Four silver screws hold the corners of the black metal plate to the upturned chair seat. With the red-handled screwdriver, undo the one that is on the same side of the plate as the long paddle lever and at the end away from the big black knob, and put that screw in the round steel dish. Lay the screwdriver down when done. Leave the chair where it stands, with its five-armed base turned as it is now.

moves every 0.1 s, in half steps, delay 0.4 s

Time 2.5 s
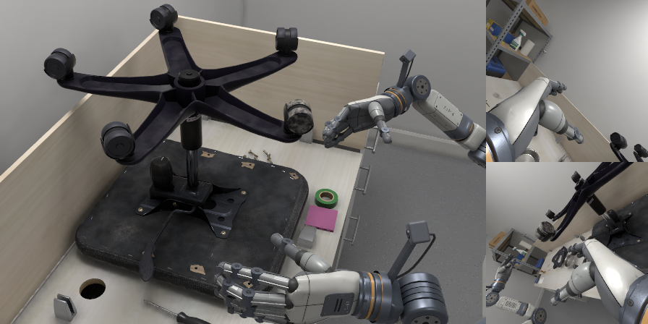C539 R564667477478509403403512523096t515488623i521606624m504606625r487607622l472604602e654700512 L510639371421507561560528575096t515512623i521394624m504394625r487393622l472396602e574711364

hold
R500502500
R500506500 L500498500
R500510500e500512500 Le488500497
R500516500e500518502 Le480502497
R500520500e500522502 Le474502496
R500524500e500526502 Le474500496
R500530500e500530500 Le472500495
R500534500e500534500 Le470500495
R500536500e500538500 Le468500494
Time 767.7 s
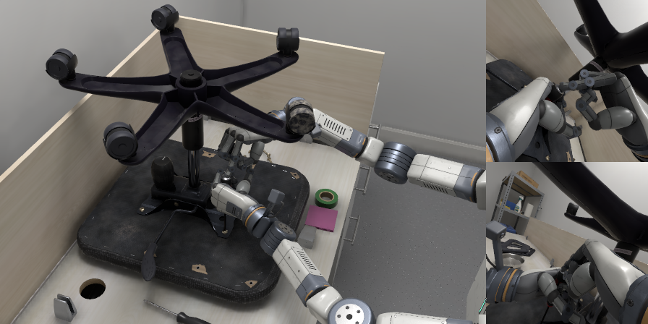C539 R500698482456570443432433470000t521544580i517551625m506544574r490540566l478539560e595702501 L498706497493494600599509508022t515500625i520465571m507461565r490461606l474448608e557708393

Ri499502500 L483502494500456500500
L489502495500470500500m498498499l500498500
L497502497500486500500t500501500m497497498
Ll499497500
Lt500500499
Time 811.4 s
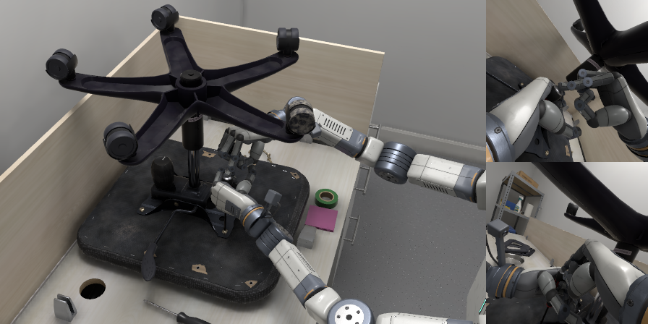C539 R500698482456570443432433470000t521544580i517551625m506544574r490540566l478539560e595702501 L500706497503495600600509498023t515501624i521462569m505463567r490461606l474445606e556707392

L482502500500454500500
L474502498500434500500
Ri500501500 L474504496500434498500
L479504493500446498500
L483504494500456500500
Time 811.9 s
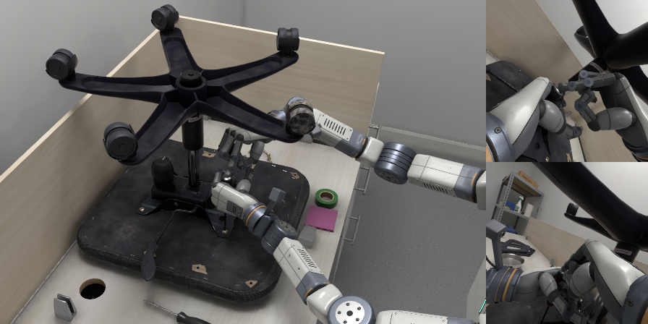C539 R500698482456570443432433470000t521544580i517551625m506544574r490540566l478539560e595702501 L498706497491495599599509510022t515500624i521462569m507464567r490461606l473449607e557706393

Ri499502500 L489504495500472500500
L497504497502488500500
hold
Ri499503500
Ri499503500 Li500502503m500501505l501498500
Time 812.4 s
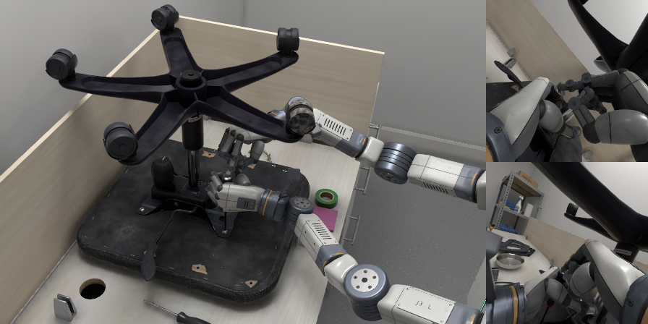C539 R500698482456570443432433470000t521544580i517549625m506544574r490540566l478539560e595702501 L490706495440496580580510560021t515500624i521463568m506464567r490461606l474449607e569704415

Ri499504500 Lm500500506
Lt500502500i500502503m500499507l501497499
Lt500501500i500501503m500500506l501499499
Lt500499500i500501504m500502503
Ri499504501 Lt500499500i499501503m500503500l500501500
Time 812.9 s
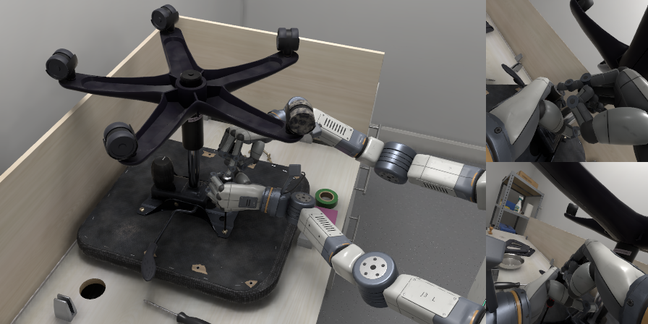C539 R500698482456570443432433470000t521544580i517549625m506544574r490540566l478539560e595702501 L489706494438496578578510562021t515500624i521463569m506464567r490461606l474448607e570704416

Ri499505501
Lt500501500i500500498
Ri499505501 Li500499496
Lt501500500i501499496
Lt500499500i501499496
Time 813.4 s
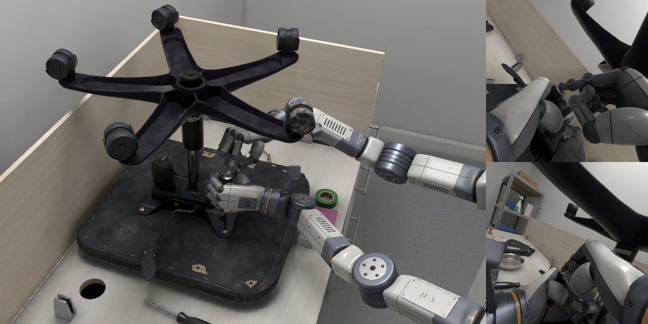C539 R500698482456570443432433470000t521544580i517549625m506544574r490540566l478539560e595702501 L489706494438495579578509562019t515500624i520466575m506466575r490461606l474447606e570704416

Ri499505501 Li501499497
Li501500499
L500500500500502500500t500501500i500501502
Ri499505501 L505500503500514500500t500501500i499501504
L511498507500530500500i498501505e456510438
L517496508500546500500t500499500i498500505e448506419
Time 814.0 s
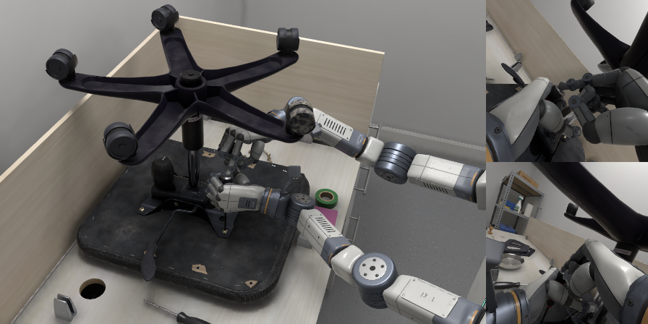C539 R500698482456570443432433470000t521544580i517550625m506544574r490540566l478539560e595702501 L489706494439495579578509562019t515500624i521464570m506467574r490461606l474447606e570704416

L525496508502564500500i498500503e450502410
L526500504500566502500i500499499
L520502501500550500500t500501500i501499496l501500501
L515502499500534500500t500501500
L510502500500524500500l501500500
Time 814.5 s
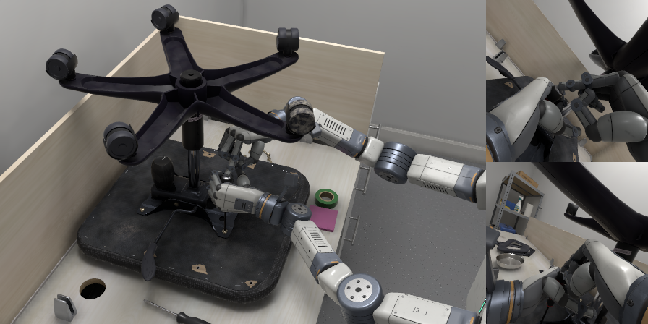C539 R500698482456570443432433470000t521544580i517551625m506544574r490540566l478539560e595702501 L494706497469494595594509532019t515500624i519465576m506467574r490461606l474447606e559706399

Li501501498
Ri499504500 L502500500500504500500t500499500i502502498
hold
Lt500501500i501502499
Ri499504500 L500500500500502500500t500501500
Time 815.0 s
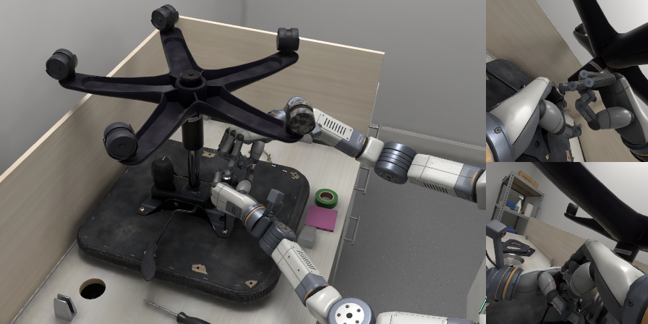C539 R500698482456570443432433470000t521544580i517551625m506544574r490540566l478539560e595702501 L499706497498494600600509502020t515500625i520464572m506467574r490461606l474447607e556707392

L504500501500508500500t500500499i498500502
L504502501500512500500t500499500i498498503
Li498496504
Li498496502
Lt500501500i499497500
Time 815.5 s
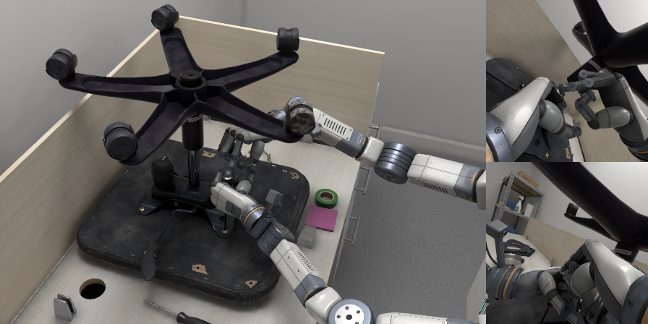C539 R500698482456570443432433470000t521544580i517550625m506544574r490540566l478539560e595702501 L500706497502494600600509499018t515500624i521467571m506467574r490461606l474447607e556708391

Lt501500500i500501499
Lt500500499i501500495m500499496
Lt500499500i501500494
Lt499501500m500499496
Lt500501500i501500495m500498497
L500502500i501500495m500498497
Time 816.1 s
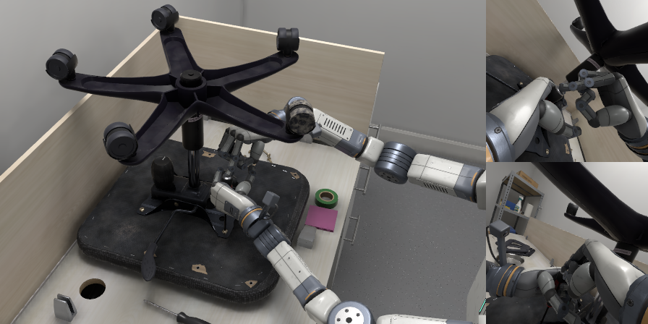C539 R500698482456570443432433470000t521544580i517550625m506544574r490540566l478539560e595702501 L500706497505495600599509495021t515500625i519462574m506467574r490461606l474447607e557708391

Lt500499500i501500494m500498497
Li500499495m500497497
Lt500501500i499498497
Li499496500m499497498
Lt501500500i499495501m499497498
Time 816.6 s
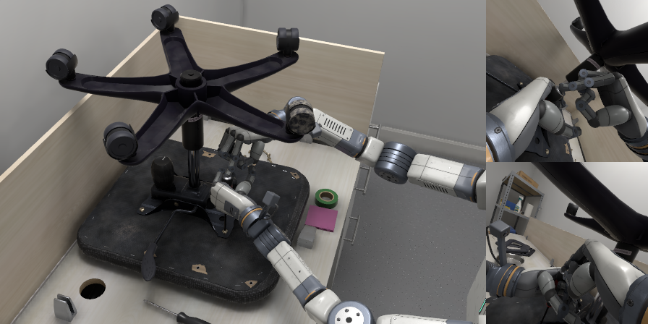C539 R500698482456570443432433470000t521544580i517550625m506544574r490540566l478539560e595702501 L500706497505495600599509495022t515501624i520462567m506464568r490461606l474447607e557708391

L500500500500500500500t500499500i500495502
Ri499502500 Li500495501m500497498
Lt499501500i501497499m500498497
L498500500502498500500i502498497
L496498501502488500500
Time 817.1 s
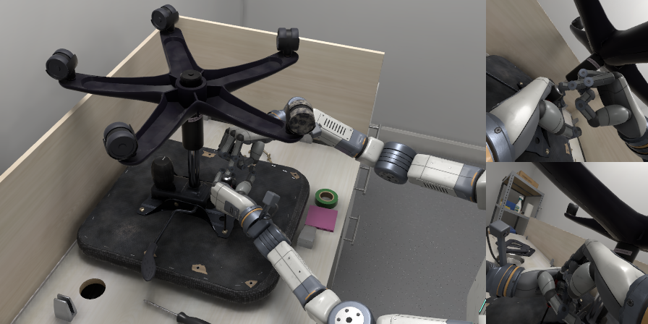C539 R500698482456570443432433470000t521544580i517552626m506544574r490540566l478539560e595702501 L500706497505495600599509495025t515501624i520460566m505461566r490461606l474447607e557708391

Ri500501500 L492498500500478500500
L489500502500474500500
Ri500501500 L485500501500468500500
L478500499500448500500e515488547
L472502495500434500500e531488576
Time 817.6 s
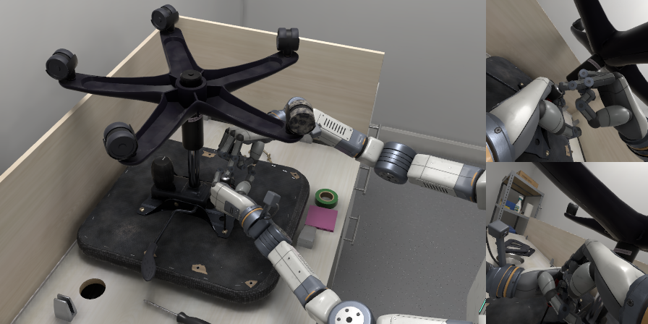C539 R500698482456570443432433470000t521544580i517552626m506544574r490540566l478539560e595702501 L499706497501494600600509499027t514501624i521458566m505461565r490461606l474447607e557709392

Ri500501500 L477502494500440500500
L481502493500452498500
L485502494500464498500
Ri499501500 L495502497500480500500
hold
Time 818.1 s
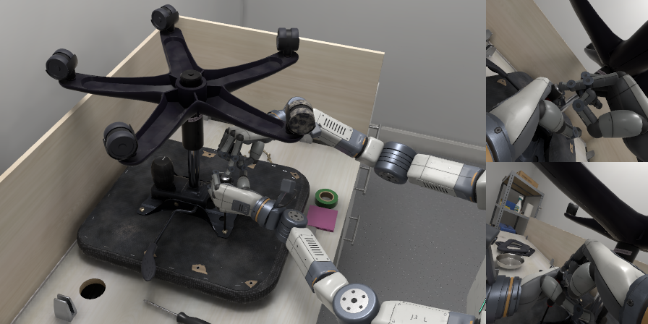C539 R500698482456570443432433470000t521544580i517551625m506544574r490540566l478539560e595702501 L493706496462494592592510538027t514502624i521458566m505461564r490461606l474447607e561707402

hold
hold
Li500502503m500501505l501501500
Ri499503500 Lm500500507
Lt500503499i500501503m500499507l501502500
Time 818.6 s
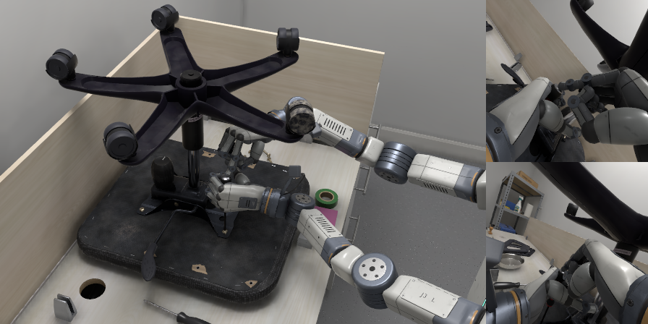C539 R500698482456570443432433470000t521544580i517550625m506544574r490540566l478539560e595702501 L489706494439495579578509562027t514501624i521458566m505461564r490461606l474447607e570704416

R500502500 L500502502t500502500i500501504m500500507l500501500
Lt500499500m500503502
Lt501496501i500502503m500504501l500499500
Ri499504501 Lt501497500i499503501
Lt500502500i499503501l501499500
Lt499503500i499503501
